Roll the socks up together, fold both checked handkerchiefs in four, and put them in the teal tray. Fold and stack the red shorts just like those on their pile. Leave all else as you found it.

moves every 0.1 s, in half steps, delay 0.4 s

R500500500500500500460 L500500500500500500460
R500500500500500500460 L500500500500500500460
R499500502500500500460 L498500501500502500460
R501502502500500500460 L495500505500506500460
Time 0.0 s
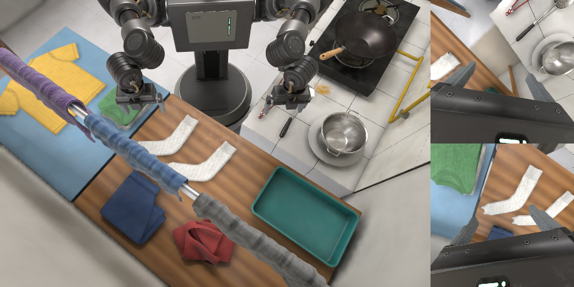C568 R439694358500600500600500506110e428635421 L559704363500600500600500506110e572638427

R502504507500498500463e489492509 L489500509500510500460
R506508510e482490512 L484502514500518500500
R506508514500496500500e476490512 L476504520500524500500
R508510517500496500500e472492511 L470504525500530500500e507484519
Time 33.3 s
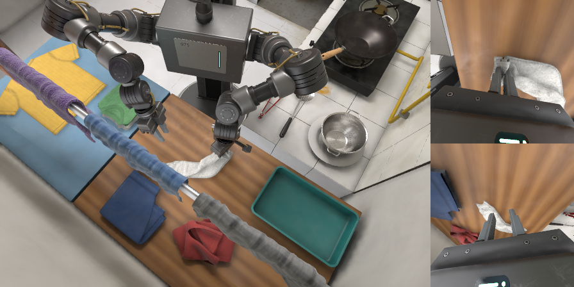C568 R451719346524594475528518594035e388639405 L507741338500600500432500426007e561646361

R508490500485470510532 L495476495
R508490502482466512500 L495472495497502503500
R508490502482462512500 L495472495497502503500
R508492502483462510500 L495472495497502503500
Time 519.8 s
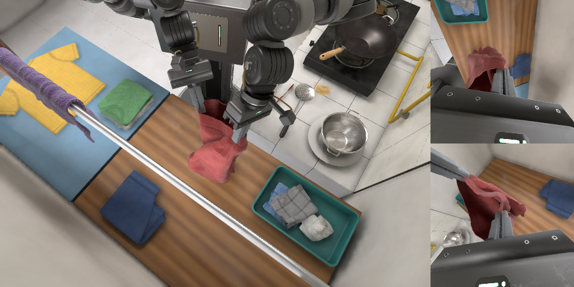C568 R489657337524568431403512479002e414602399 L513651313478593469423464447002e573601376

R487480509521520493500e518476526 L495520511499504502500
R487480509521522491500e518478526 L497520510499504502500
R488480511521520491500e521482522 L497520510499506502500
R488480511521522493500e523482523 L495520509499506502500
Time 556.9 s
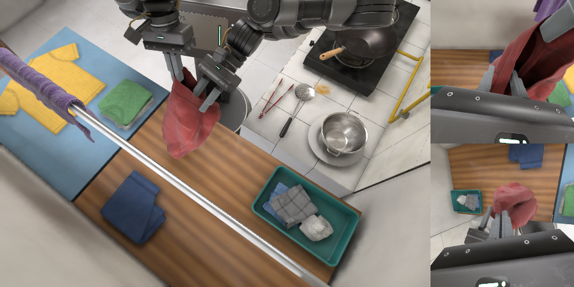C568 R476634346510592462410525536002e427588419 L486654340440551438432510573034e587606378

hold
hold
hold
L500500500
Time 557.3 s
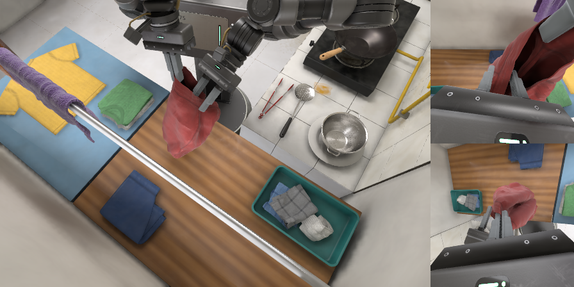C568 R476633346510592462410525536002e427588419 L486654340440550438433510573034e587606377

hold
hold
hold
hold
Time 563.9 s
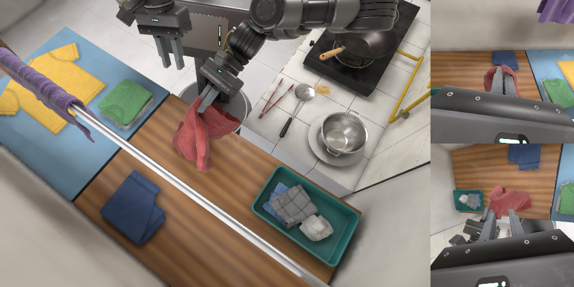C568 R473625352510591459411527536028e425584426 L488652335441552438434515574002e589608377

R463514543485502496500 L519448455483510472500
R473520536485502496500 L515454461481510472500
R482526528485504496500 L510460465481510472500
R493532517485504496500e462508510 L504466470482510470500
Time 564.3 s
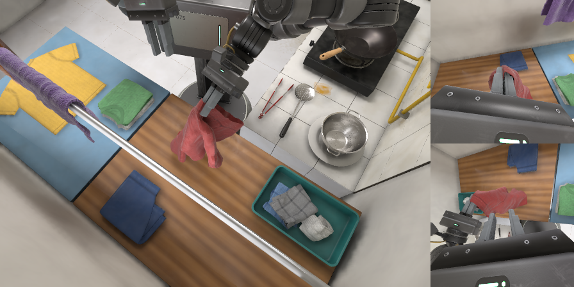C568 R466626361513586450413533535028e407584431 L491642326446554435442532575002e590606379

R504536507485502494500e474506503 L501470473482510470500
R510540503485502494500 L498474477480510469500
R512542501485502496500 L497476481480510469500
R513542499487504496500 L497476481480510469500e468476516
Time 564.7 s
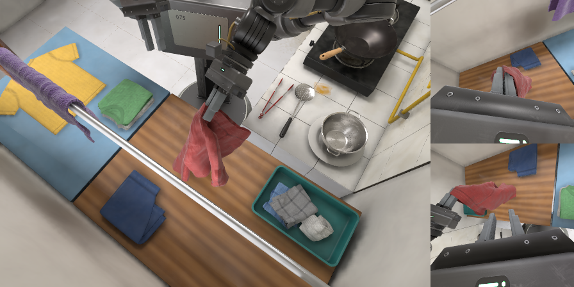C568 R462631367514579441414540533028e396586435 L493634319452556432456551574002e586602381

R513540499487504496500 L497476481480510469500e470478517
R513542499485502496500 L497476481480512469500e471480513
R513542499485502496500 L497476481482512470500e472484511
R513544498485502494500 L495476480481510472500
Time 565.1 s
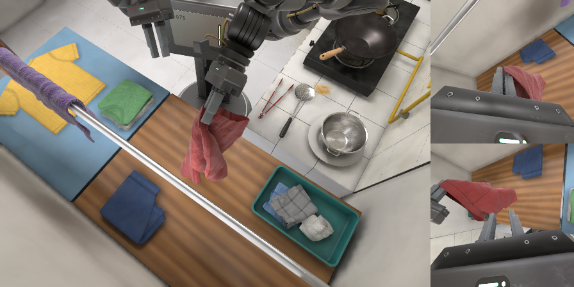C568 R464639367515572433416546530028e394587433 L493630315459556428473568568002e580598383

R514542496485504494500 L497478481482510474500
R519544491485504496500 L497480482484508477500
R523546486483504495500 L498484487485506479500
R531548478481504495500 L496486491488506484500
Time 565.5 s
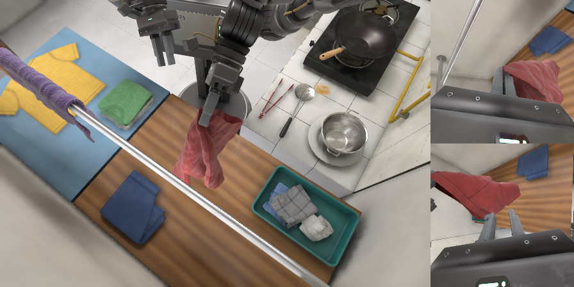C568 R466647367516564425419552527028e397587430 L492625311464554424493580560002e574595385

R533548472481504495500 L496488493491504487500
R536550469481504495500 L498492493494504490500
R536550467481504495500 L497492495496504493500
R538548469481504493500e618518467 L497494497496504493500
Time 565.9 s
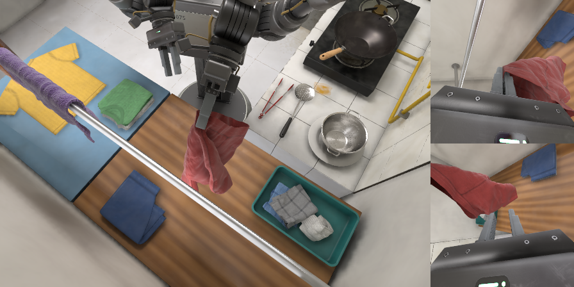C568 R470656364516555418421558523028e407587425 L491622308468551420508585552002e570593386

R535544471481502495500e619522476 L497494497496502493500
R527536477485502496500e608518493 L497494497496502493500
R519528483488502497500e591512509
R512516489492502498500e562506516 L498496499497500497500
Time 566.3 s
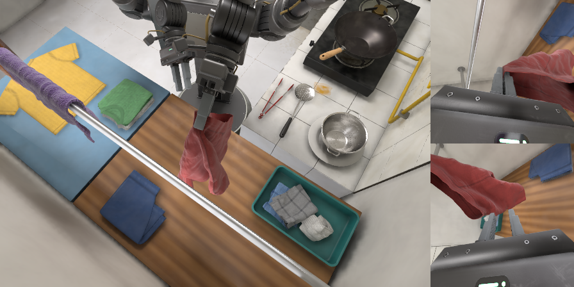C568 R477665358516545412424562518028e422588418 L491621307468551420513586549002e569592387

R508510494
hold
hold
L498500499500502500500
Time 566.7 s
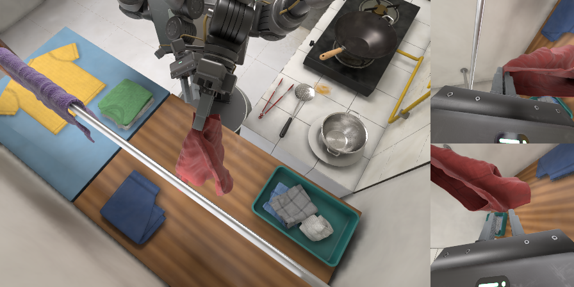C568 R482671354516535408426566513028e443592416 L490620306470550419517587547002e567591387

hold
hold
hold
hold
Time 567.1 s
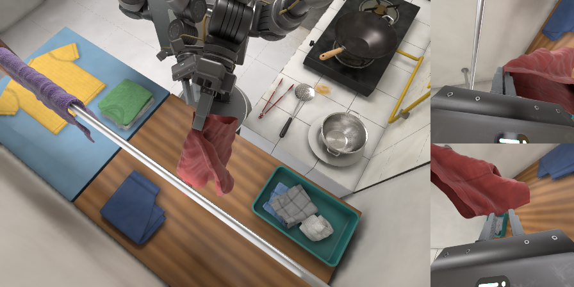C568 R482672353516534407426566512028e447592417 L490620306470550419517587546002e567591387

hold
hold
hold
hold
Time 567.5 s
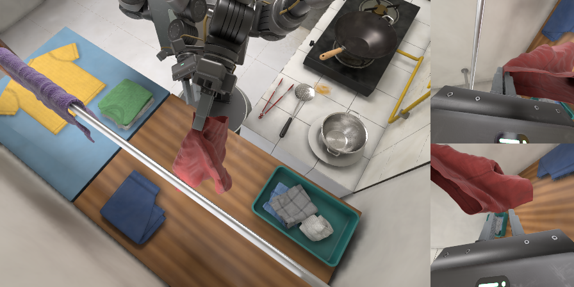C568 R482672353516535407426566512028e447592417 L490620306469550419518587546002e567592387

hold
hold
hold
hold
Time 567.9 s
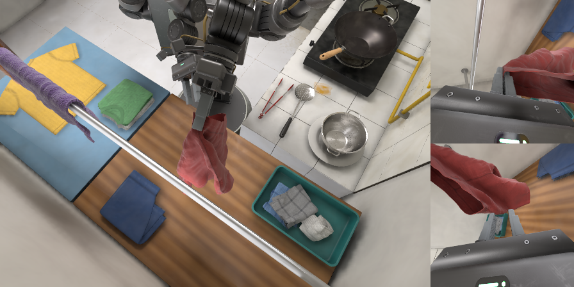C568 R482672353516535407426566512028e447592417 L490620306469550419518587546002e567592387

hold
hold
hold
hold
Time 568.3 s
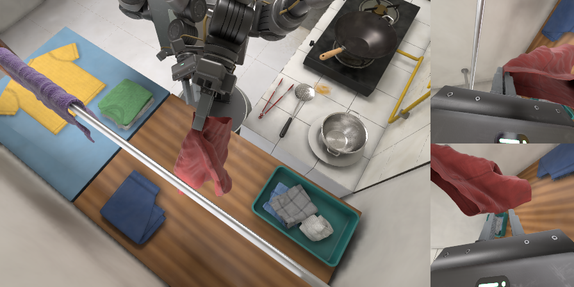C568 R482672353516535407426566512028e447592417 L490620306469550419518587546002e567592387

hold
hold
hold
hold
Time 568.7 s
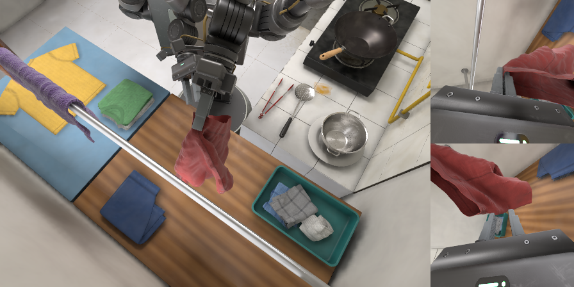C568 R482672353516535407426566512028e447592417 L490620306469550419518587546002e567592387

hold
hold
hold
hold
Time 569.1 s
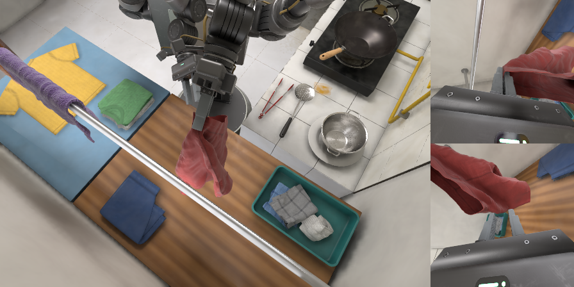C568 R482672353516535407426566512028e447592417 L490620306469550419518587546002e567592387

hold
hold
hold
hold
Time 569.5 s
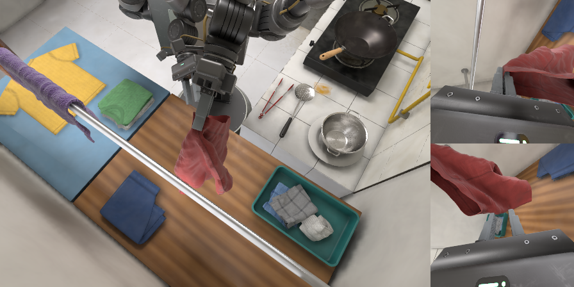C568 R482672353516535407426566512028e447592417 L490620306469550419518587546002e567592387

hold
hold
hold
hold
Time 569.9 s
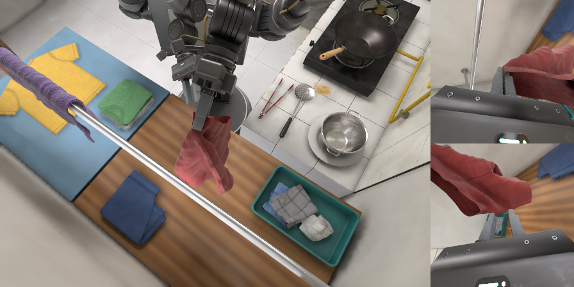C568 R482672353516535407426566512028e447592417 L490620306469550419518587546002e567592387

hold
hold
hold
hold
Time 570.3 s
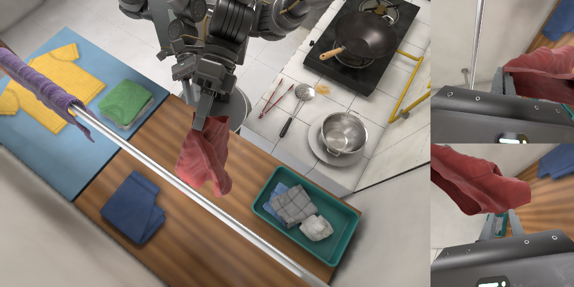C568 R482672353516535407426566512028e447592417 L490620306469550419518587546002e567592387

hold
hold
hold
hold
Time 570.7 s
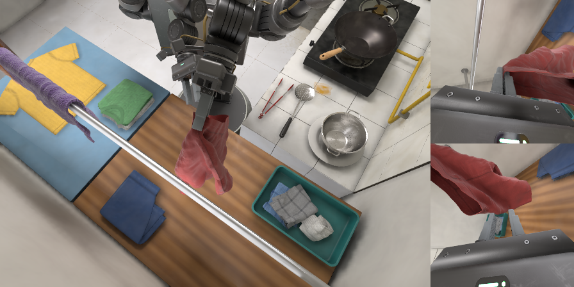C568 R482672353516535407426566512028e447592417 L490620306469550419518587546002e567592387

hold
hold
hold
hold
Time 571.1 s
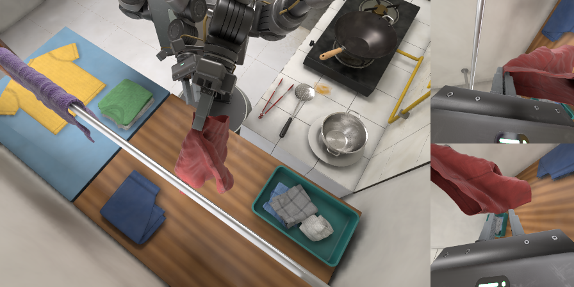C568 R482672353516535407426566512028e447592417 L490620306469550419518587546002e567592387

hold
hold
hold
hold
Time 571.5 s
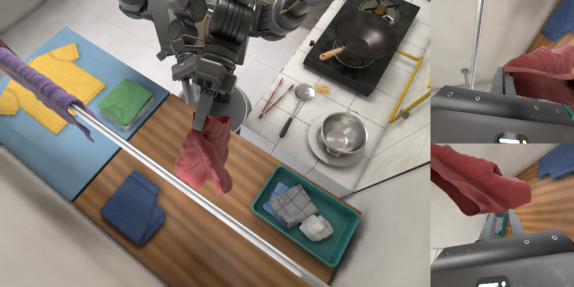C568 R482672353516535407426566512028e447592417 L490620306469550419518587546002e567592387

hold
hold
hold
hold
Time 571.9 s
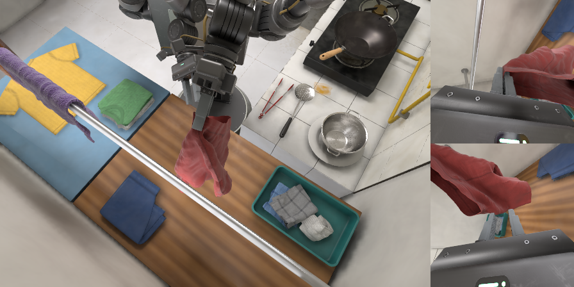C568 R482672353516535407426566512028e447592417 L490620306469550419518587546002e567592387

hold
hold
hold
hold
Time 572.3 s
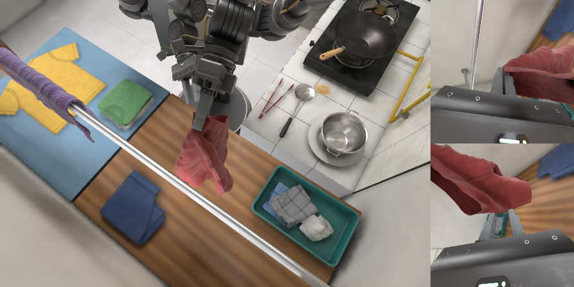C568 R482672353516535407426566512028e447592417 L490620306469550419518587546002e567592387

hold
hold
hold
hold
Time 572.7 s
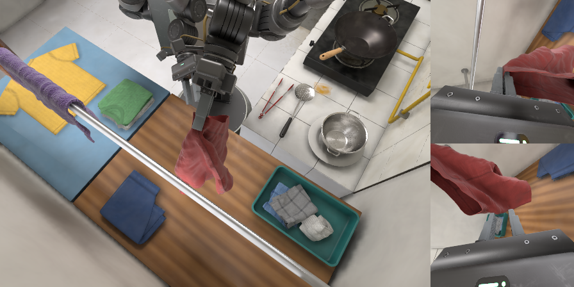C568 R482672353516535407426566512028e447592417 L490620306469550419518587546002e567592387

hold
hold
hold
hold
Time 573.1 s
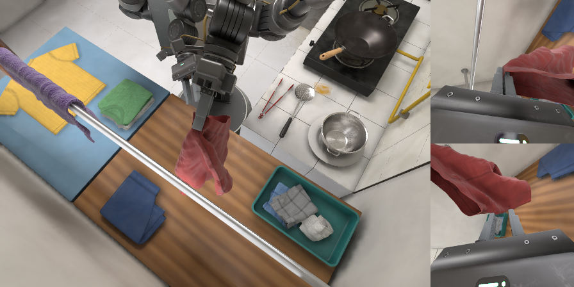C568 R482672353516535407426566512028e447592417 L490620306469550419518587546002e567592387

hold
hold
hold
R500500500501500498496
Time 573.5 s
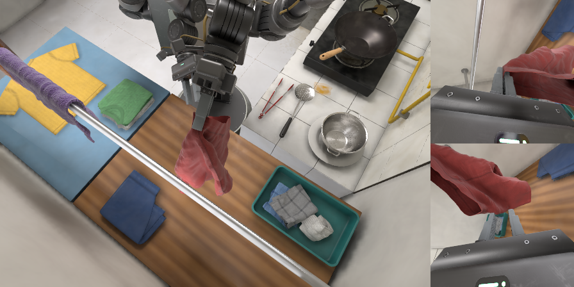C568 R482672353516535407426566512028e447592417 L490620306469550419518587546002e567592387

R500498500501502498500
R502498501502504494500
R504496499505506491500
R509494496510510486500
R510492494514514481500
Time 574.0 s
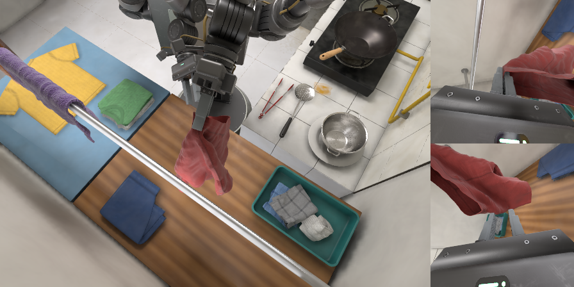C568 R482672353516535408426566512026e447592417 L490620306469550419518587546002e567592387

R512490495515516477500
R514490496515516475500
R514488494517518476500
R516490494517518476500
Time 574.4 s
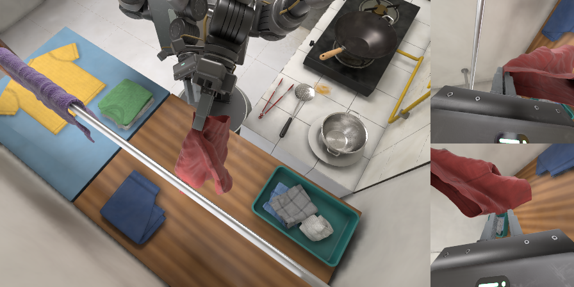C568 R484671353513538408432571519024e445592417 L490620306469550419518587546002e567592387

R514490494518518474500
R514490494518518474500
R516490494518518474500
R516490496517518476500
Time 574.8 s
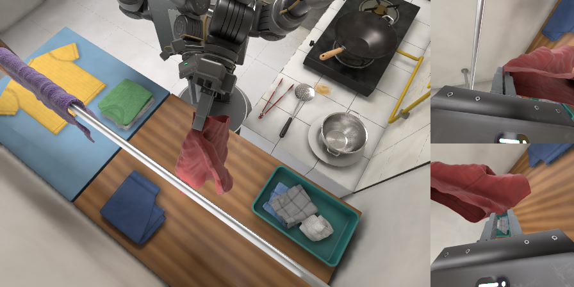C568 R486669351509546412448578535024e440591416 L490620306469550419518587546002e567592387

R516488496517518476500
R516488494518518474500
R516490494518518474500e487502494
R516490494515516475500
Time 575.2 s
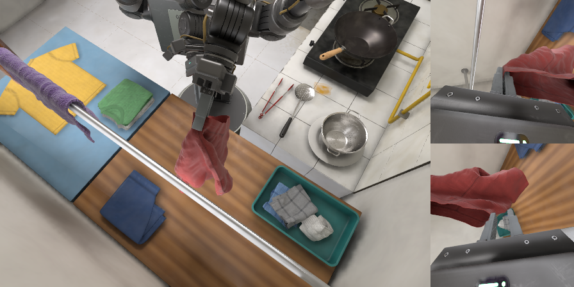C568 R489668350508553416464580548024e438591415 L490620306469550419518587546002e567592387

R519488493515516477500
R522488490514516479500
R523490484514512481500
R524490482510508486500
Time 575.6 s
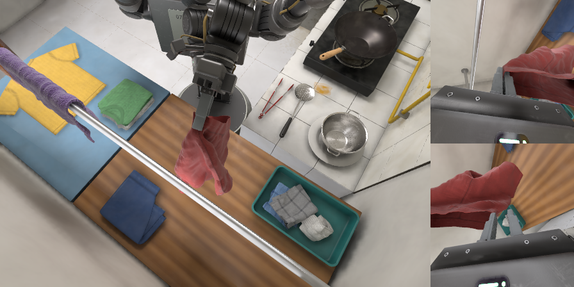C568 R492666349508562422485578561024e435592413 L490620306469550419518587546002e567592387

R522492481505506491500
R519494485
R513496489
R506496493500500500500
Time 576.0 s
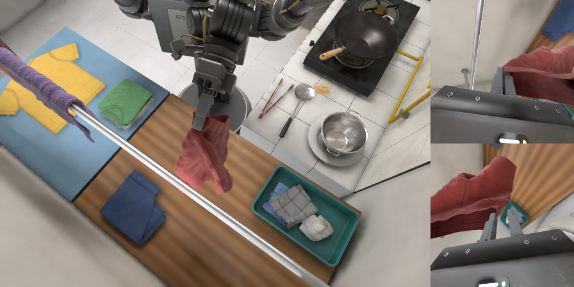C568 R496663347509568427503573569024e435593411 L490620306469550419518587546002e567592387

hold
hold
hold
hold
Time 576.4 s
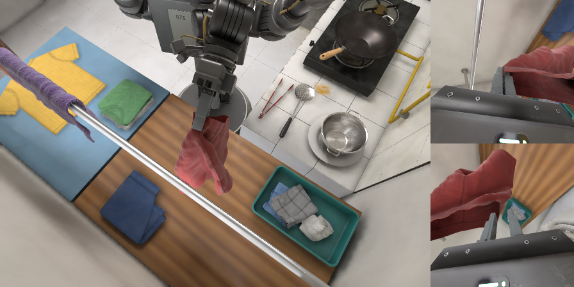C568 R500662344510569429507571570024e437595409 L490620306469550419518587546002e567592387

hold
hold
hold
R500500500
R501502498
